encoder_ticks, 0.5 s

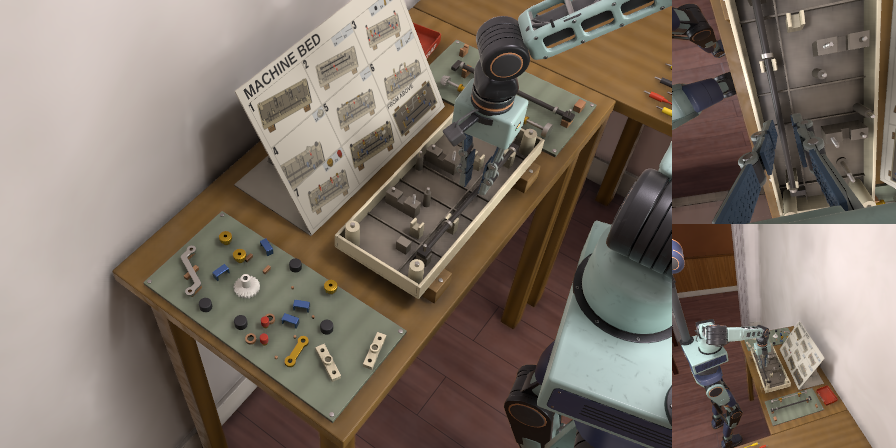R joints 102 58 77 135 -75 60 125, 293 -216 95, 0 -2 -100, 99 -16 1, 23. Torso joints 442. Base. Camera 160 663 1093, 25 -56 -79, -92 -40 -1
3206,2710,2929,3580,1195,2733,3468,23,442,0,0,2048

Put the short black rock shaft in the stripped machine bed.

3263,2762,2950,3457,1219,2809,3061,23,440,0,0,2048
